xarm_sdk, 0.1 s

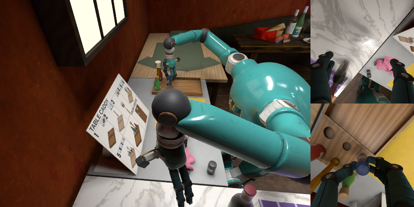R 473 -330 107, -2 3 -100, -61 79 3, 19, tips 0 -19 145, 12 18 146, -12 17 147. L 498 468 267, 0 -1 -100, 47 -88 1, 126, tips 0 75 145, 12 -74 147, -12 -74 147. Base. Camera 510 730 711, 5 -79 -61, -100 -3 -4
right.set_servo_cartesian([473.0, -329.7, 106.6, 178.0, 0.4, -142.6])
right.set_gripper_position(129)
right.move_thumb(0.0, -18.6, 145.1)
right.move_index(11.5, 18.5, 146.2)
right.move_middle(-11.5, 16.7, 146.7)
left.set_servo_cartesian([497.7, 467.7, 266.8, 179.4, 0.4, 28.1])
left.set_gripper_position(850)
left.move_thumb(0.0, 75.1, 145.4)
left.move_index(11.5, -74.1, 146.5)
left.move_middle(-11.5, -74.1, 146.5)
base.move(0.0, 0.0, 0.0)

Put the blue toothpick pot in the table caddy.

right.set_servo_cartesian([475.0, -371.6, 98.6, 178.1, -0.1, -143.6])
right.set_gripper_position(29)
right.move_thumb(0.0, -6.6, 140.9)
right.move_index(11.5, 8.6, 143.1)
right.move_middle(-11.5, 7.0, 143.5)
left.set_servo_cartesian([497.8, 467.8, 266.7, 179.5, 0.4, 28.1])
base.move(0.1, 0.0, 0.0)
